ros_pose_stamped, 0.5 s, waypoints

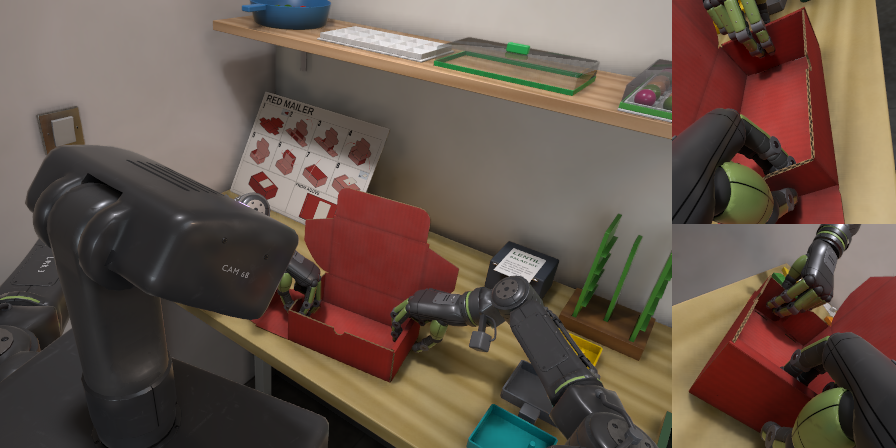R 557 -113 45, 6 31 -95, 10 94 32, 23, tips 15 28 124, 24 66 126, 7 66 125, -10 38 67, -21 39 59. L 542 108 34, -15 -4 -99, -27 96 0, 0, tips 11 -39 124, 23 -50 124, 7 -53 125, -11 -43 56, -22 -42 51. Base. Camera -199 -249 715, 81 31 -50, 39 -92 6
right_pose: {position: {x: 0.5572, y: -0.1131, z: 0.0447}, orientation: {x: 0.052, y: 0.985, z: 0.161, w: 0.020}}
right_gripper: {position: 0.0234}
right_thumb: {thumb_x: 0.0149, thumb_y: 0.0275, thumb_z: 0.1244}
right_index: {index_x: 0.0238, index_y: 0.0658, index_z: 0.1257}
right_middle: {middle_x: 0.0066, middle_y: 0.0660, middle_z: 0.1250}
right_ring: {ring_x: -0.0099, ring_y: 0.0384, ring_z: 0.0671}
right_little: {little_x: -0.0212, little_y: 0.0387, little_z: 0.0587}
left_pose: {position: {x: 0.5422, y: 0.1079, z: 0.0344}, orientation: {x: 0.137, y: -0.987, z: 0.009, w: 0.078}}
left_gripper: {position: 0.0000}
left_thumb: {thumb_x: 0.0108, thumb_y: -0.0393, thumb_z: 0.1236}
left_index: {index_x: 0.0230, index_y: -0.0504, index_z: 0.1245}
left_middle: {middle_x: 0.0069, middle_y: -0.0533, middle_z: 0.1251}
left_ring: {ring_x: -0.0106, ring_y: -0.0434, ring_z: 0.0562}
left_little: {little_x: -0.0216, little_y: -0.0418, little_z: 0.0506}
base: {forward: 0.0000, left: 0.0000, turn_left: 0.000}

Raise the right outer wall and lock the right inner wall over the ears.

right_pose: {position: {x: 0.5573, y: -0.1109, z: 0.0391}, orientation: {x: 0.051, y: 0.986, z: 0.157, w: 0.015}}
right_gripper: {position: 0.0232}
right_thumb: {thumb_x: 0.0155, thumb_y: 0.0273, thumb_z: 0.1236}
right_index: {index_x: 0.0239, index_y: 0.0657, index_z: 0.1257}
right_middle: {middle_x: 0.0066, middle_y: 0.0656, middle_z: 0.1250}
right_ring: {ring_x: -0.0099, ring_y: 0.0395, ring_z: 0.0712}
right_little: {little_x: -0.0209, little_y: 0.0388, little_z: 0.0593}
left_pose: {position: {x: 0.5349, y: 0.1087, z: 0.0209}, orientation: {x: 0.134, y: -0.987, z: 0.003, w: 0.093}}
left_thumb: {thumb_x: 0.0159, thumb_y: -0.0479, thumb_z: 0.1215}
left_index: {index_x: 0.0220, index_y: -0.0475, index_z: 0.1235}
left_middle: {middle_x: 0.0058, middle_y: -0.0474, middle_z: 0.1233}
left_ring: {ring_x: -0.0107, ring_y: -0.0435, ring_z: 0.0559}
left_little: {little_x: -0.0212, little_y: -0.0420, little_z: 0.0514}
base: {forward: -0.0001, left: 0.0001, turn_left: 0.000}
